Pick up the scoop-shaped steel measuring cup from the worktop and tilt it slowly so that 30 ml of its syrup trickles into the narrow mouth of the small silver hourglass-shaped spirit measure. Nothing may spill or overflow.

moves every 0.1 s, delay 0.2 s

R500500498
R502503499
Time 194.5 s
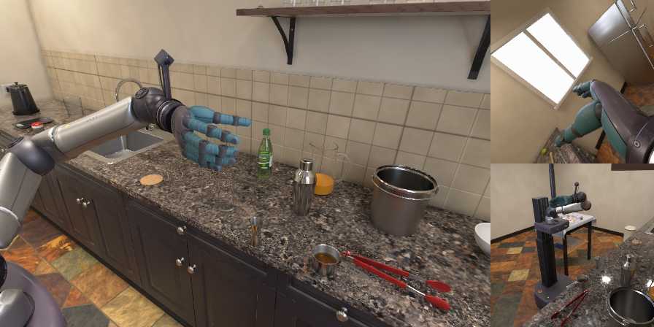C527 R500538357598511482483497402096t515488623i521606624m504606625r487607622l472604602e374570402

R504507501500500501500
R510516506500499503500
R516525511501498505500
R523536516501497507500
R527544519501497509500
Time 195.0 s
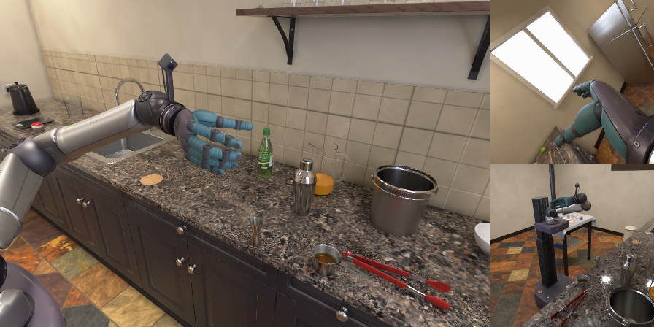C527 R503543359598514483484497401096t515488623i521606624m504606625r487607622l472604602e375571402

R530550522501496511500
R532552522501495513500
R532552523501494514500
R533551523501494514500
R533551524501494515500
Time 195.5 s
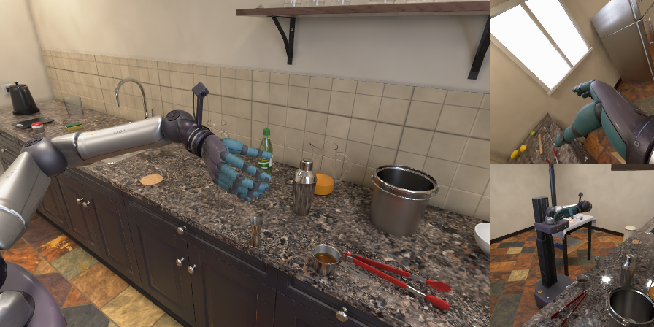C527 R515564369595529489490496401096t515488623i521606624m504606625r487607622l472604602e382571404

R533551524501494515500
R533551524501494516500
R533550524502494515500
R533551524502494515500
R533551524501494515500
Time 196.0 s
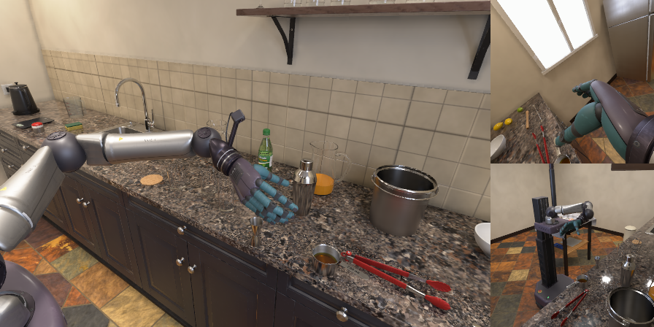C527 R529586380587549497499496400096t515488623i521606624m504606625r487607622l472604602e395568405

R533551524501495514500
R533552524501495513500
R532552523501495512500
R530552522501495511500
R526548519501496509500
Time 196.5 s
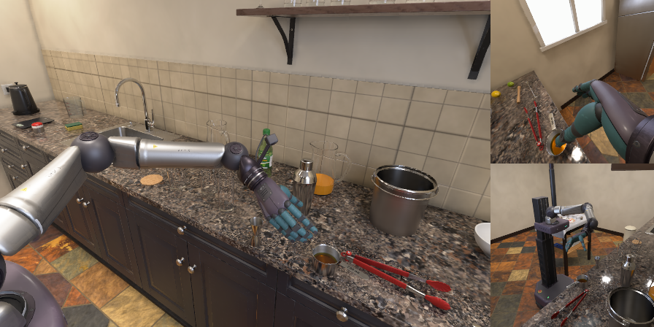C527 R543609391576565504507498400096t515488623i521606624m504606625r487607622l472604602e413570404

R522542516501497506500
R516533511501499504500
R511523508
R505513504
R502506501
